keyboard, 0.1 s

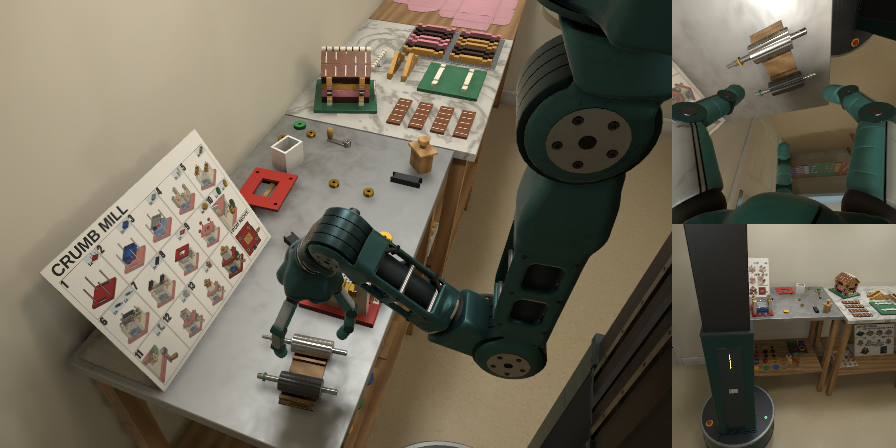R -52 680 474, -11 99 -14, 43 -8 -90, 101, tips 0 -59 153, 51 29 152, -51 29 153. Base. Camera 1700, 0 69 72, 100 0 0

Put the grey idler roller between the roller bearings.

> a4 f8 s11 k1 q4
